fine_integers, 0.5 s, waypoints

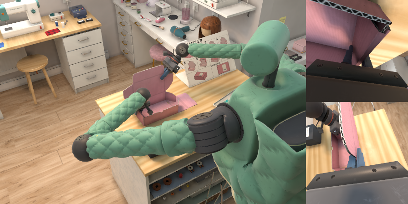R 834 9 197, 3 71 -70, 100 1 5, 3. L 785 208 39, 43 0 -90, -2 100 -1, 24. Base. Camera -520 751 1251, 70 -35 -63, -48 -88 -4
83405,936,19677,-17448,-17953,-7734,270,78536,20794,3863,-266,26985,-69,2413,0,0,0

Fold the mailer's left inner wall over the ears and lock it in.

83291,1067,19427,-17306,-18005,-7348,0,78731,21779,3950,-447,26899,87,942,1,0,-2
